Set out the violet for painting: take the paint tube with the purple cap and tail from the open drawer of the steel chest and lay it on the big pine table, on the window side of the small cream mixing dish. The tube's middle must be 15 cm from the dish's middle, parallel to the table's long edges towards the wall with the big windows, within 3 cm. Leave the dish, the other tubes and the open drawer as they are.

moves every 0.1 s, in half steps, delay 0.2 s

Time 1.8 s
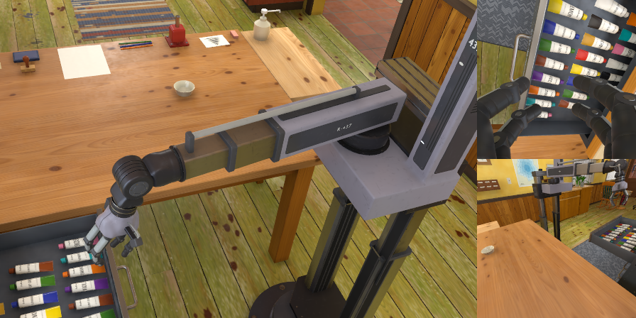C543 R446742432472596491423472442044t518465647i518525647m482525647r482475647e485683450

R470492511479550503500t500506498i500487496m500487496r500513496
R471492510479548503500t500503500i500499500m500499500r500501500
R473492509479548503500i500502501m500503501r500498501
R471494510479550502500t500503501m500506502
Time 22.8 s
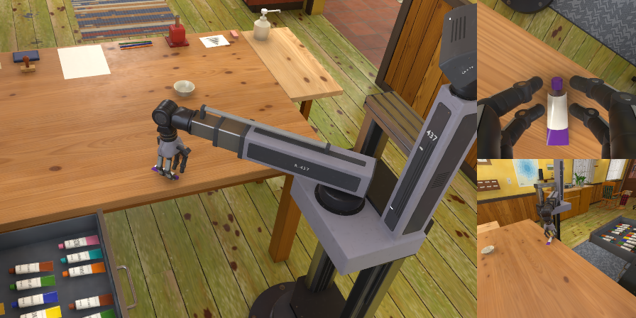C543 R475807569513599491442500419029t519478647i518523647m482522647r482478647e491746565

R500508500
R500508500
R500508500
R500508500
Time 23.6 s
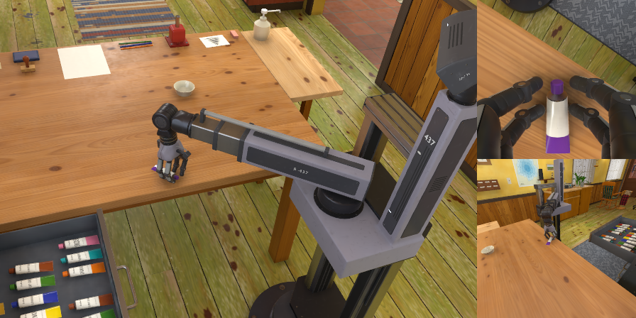C543 R475810569513599491442500419029t519478647i518523647m482522647r482478647e491750565

R500500500
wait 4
Rt500505500i500496500m500496500r500504500
Ri500495500
Rt500505500r500505500
Rt500505500i500495500m500495500r500505500
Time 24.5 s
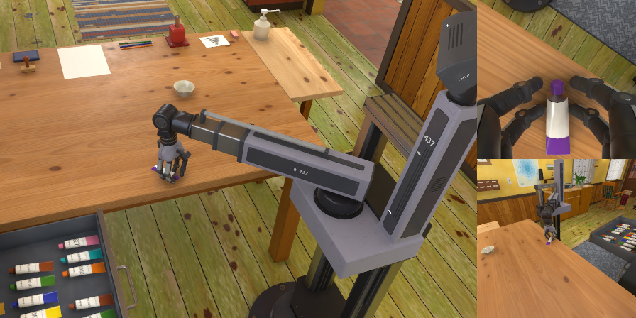C543 R475811569512599491442500419027t519479647i518522646m482522646r482478646e491750565

Rt500505500i500495500m500500501r500499500
Rt500505500i500495500m500501500r500499500
Rt500505500i500495500m500501500
Rt500501500i500499500m500499500r500501500
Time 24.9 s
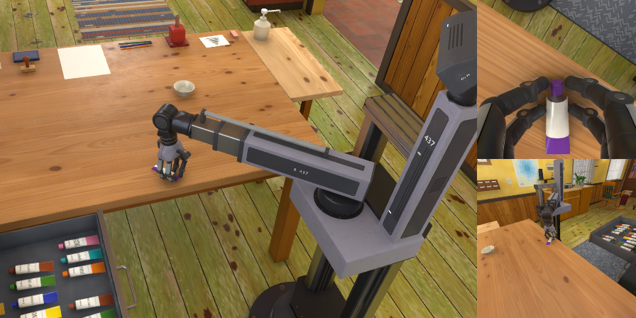C543 R475811569512599491442500419014t519486647i518516647m482521647r482480647e491750565

Rt500505498i500493497m500492498r500507498
Rt500510495i500485493m500484495r500515495
Rt500514493i500480490m500479492r500520492
Ri500481491r500519493
hold
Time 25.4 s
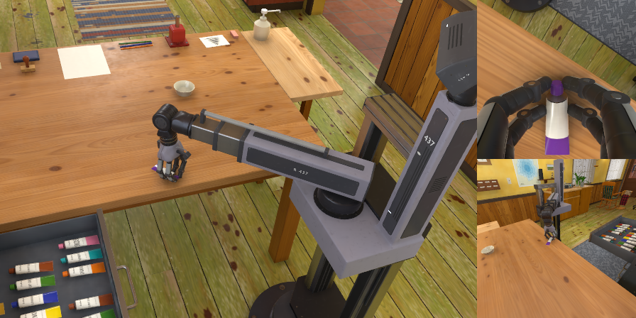C543 R475811569512599491442500419009t519488646i518513646m482519646r482481646e491750565

hold
R500498500
R500488500e500488500
R500474500e500474500
R500458500e498462501
R500446500e496456502
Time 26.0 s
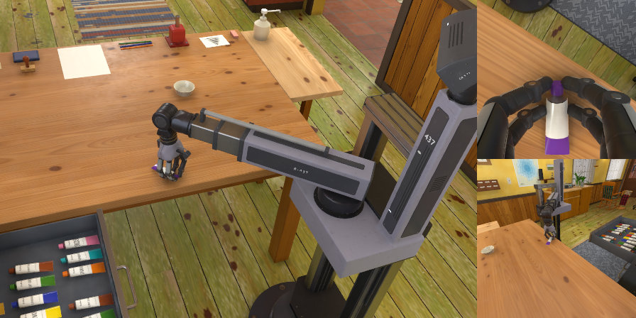C543 R475809569513599491442500419008t519489646i518513646m482519646r482481646e491749565

R500440500e496454502
R500442500e496456502
R500444500e500456500
R500444500e500456500
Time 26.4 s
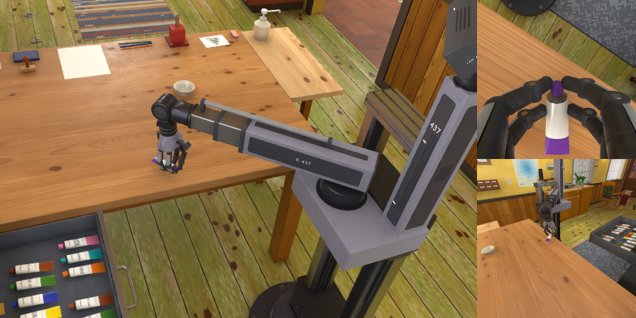C543 R475799569514599490442500419008t519489646i518513646m482519646r482481646e490740566

R500444500e500458500
R500442500e498456501
R500450500e502456499
R500462500e504462498
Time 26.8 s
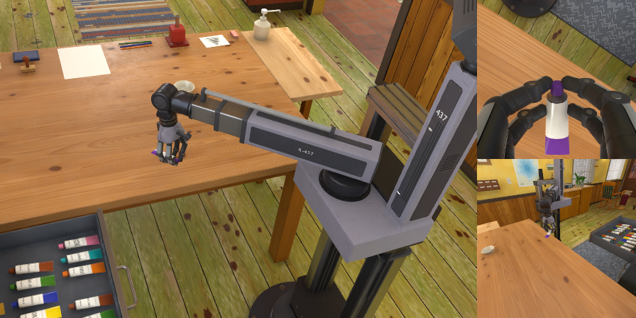C543 R475789569514599490442500419008t519489646i518513646m482519646r482481646e491730566

hold
hold
hold
R494502519503510501500
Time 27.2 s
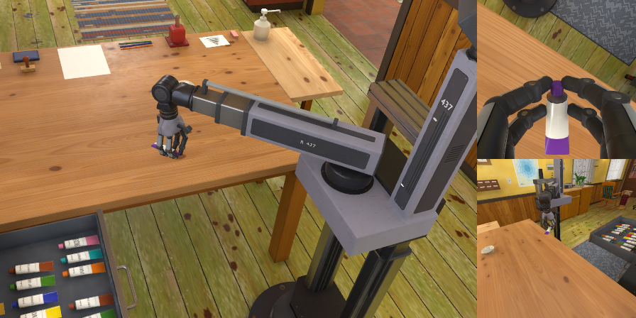C543 R475783569513599491442500419008t519489646i518513646m482519646r482481646e491722565

R485500538503520501500
R480502554506528504500
R476504561509532509500
R479502562512532514500
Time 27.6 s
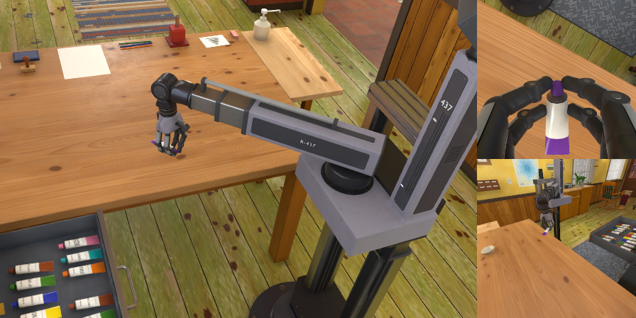C543 R473783574511599491434501425008t519489646i518513646m482519646r482481646e490723569

R480502559511530517500
R481500556511530519500
R482498554512530521500
R483496551511528522500
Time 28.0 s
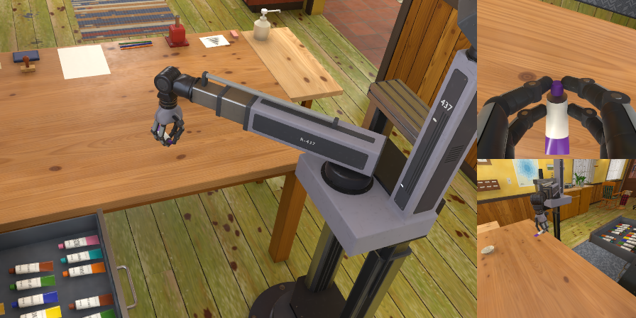C543 R468784588499600498418498443008t519489646i518513646m482519646r482481646e491723577

R483494551511526522500
R484492548511526522500
R484490548510528524500
R483488551509526522500
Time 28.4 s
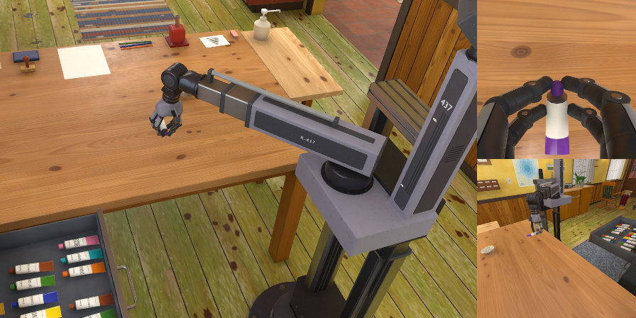C543 R464783599484598507409488461008t519489646i518513646m482519646r482481646e495723582

R481486552507526523500
R480484554507528523500
R482484554504528522500
R479484557502528521500
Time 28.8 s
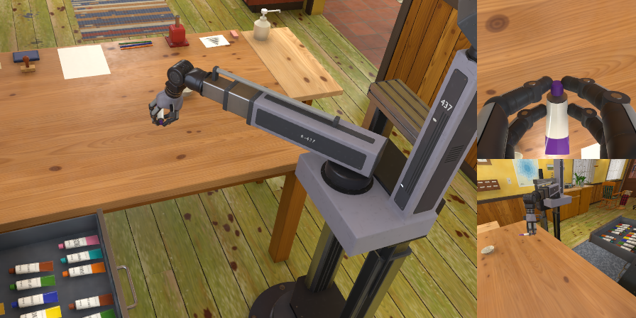C543 R460780611470594518406474479008t519489646i518513646m482519646r482481646e499723587

R477486562501530520500
R476490565496532515500
R473494567493532512500
R473496571490534512500
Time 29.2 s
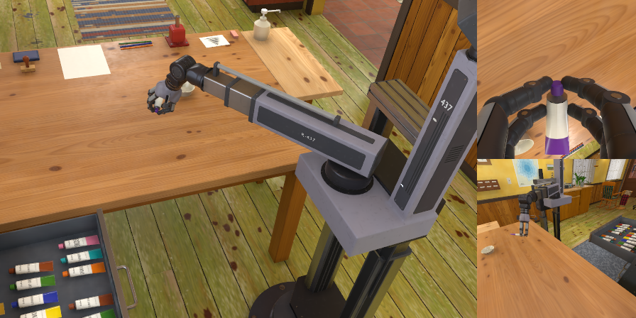C543 R455777624461588526408460500008t519489646i518513646m482519646r482481646e500723593

R474498569490532512500
R474498569489532510500
R474498569489532510500
R474496570490534512500
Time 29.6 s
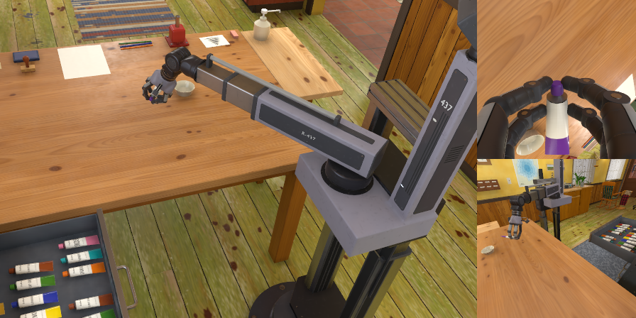C543 R449776640460587529415453525008t519489646i518513646m482519646r482481646e494723605

R475498568490532512500
R474498569490532512500
R472498570490532512500
R474498569490532512500
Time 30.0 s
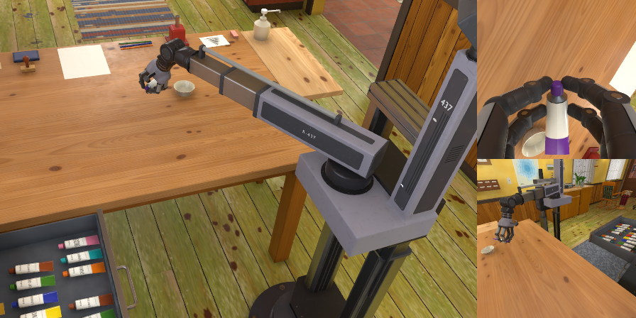C543 R444776655461587531428450549008t519489646i518513646m482519646r482481646e488722618

R474498570490532512500
R474498569490532512500
R474498566491530513500
R475498563491528513500
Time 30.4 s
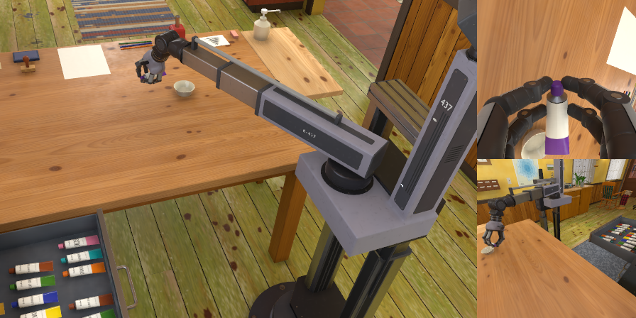C543 R438775670462586534447450568008t519489646i518513646m482519646r482481646e481723632

R477498558492526511500
R481496547493522508500
R487498533495516507500
R495498518
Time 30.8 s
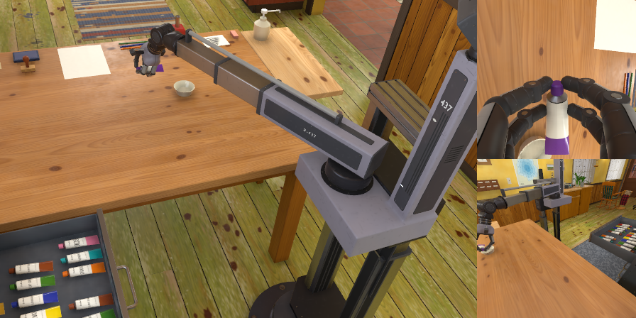C543 R433775684461585536467451581008t519489646i518513646m482519646r482481646e476723644

R500500504500502500500
R500498500
hold
hold
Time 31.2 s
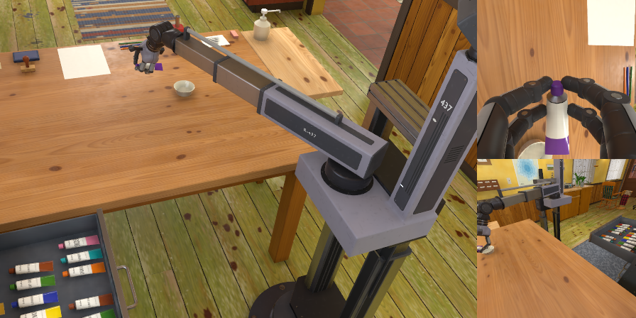C543 R432775687461585537473452583008t519489646i518513646m482519646r482481646e474723648

hold
R500504500
R500516500e501516502
R500532500e501532502
R500546500e499540503
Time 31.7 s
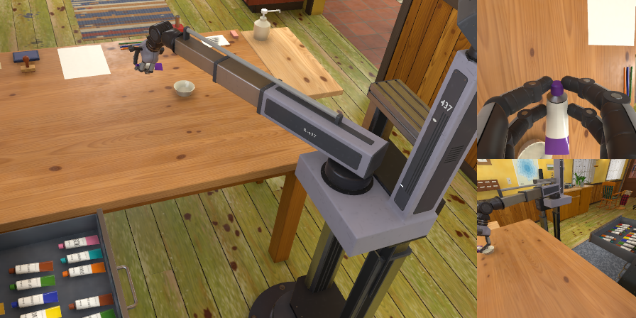C543 R432775687462585537473452583008t519489646i518513646m482519646r482481646e474723648

R500556500e496546506
R500556500e495544504
R500554500501500502500e497544504
R502554499e499544503
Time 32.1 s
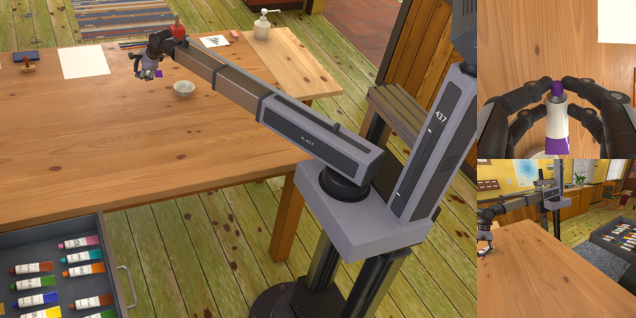C543 R432785687462585536472453584008t519489646i518513646m482519646r482481646e473731648

R500552500e500544500
R500542500e503544496
R500526500e505532496
hold
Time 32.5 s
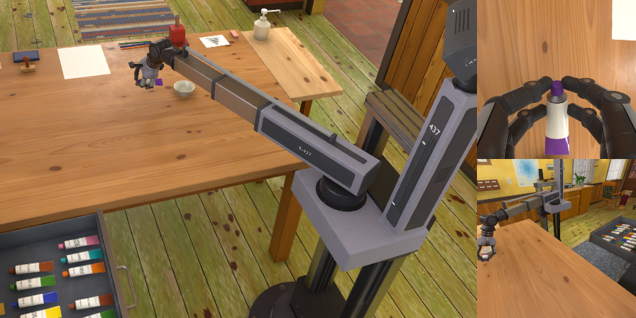C543 R432795687462586535472453584008t519489646i518513646m482519646r482481646e473741648

hold
hold
hold
R500510500491500495500
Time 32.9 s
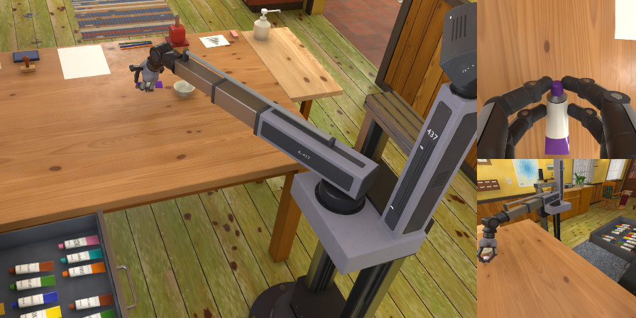C543 R432797687461585536473452583008t519489646i518513646m482519646r482481646e474745648

R501518502484500490500
R500524504478498486500
R500526504472498483500
R500524504471498481500
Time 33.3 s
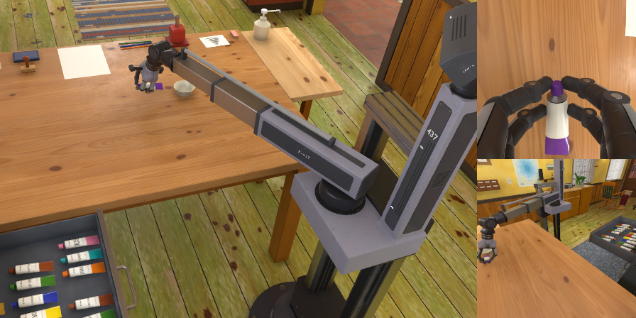C543 R432800687465589529470460587008t519489646i518513646m482519646r482481646e472745651

R499520503471496481500
R499514503472496485500
R500508504475498486500
R500506504480498487500
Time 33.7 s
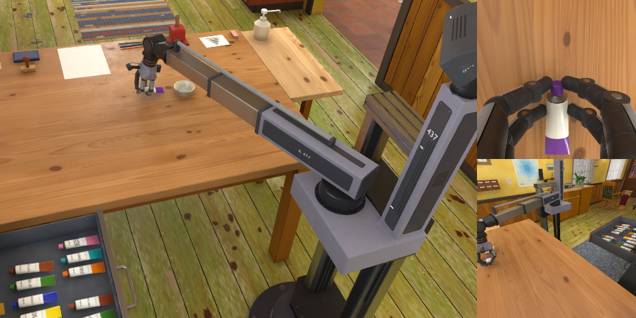C543 R432805687477597508465484592008t519489646i518513646m482519646r482481646e465745663

R499502503484498490500
hold
hold
R502500499
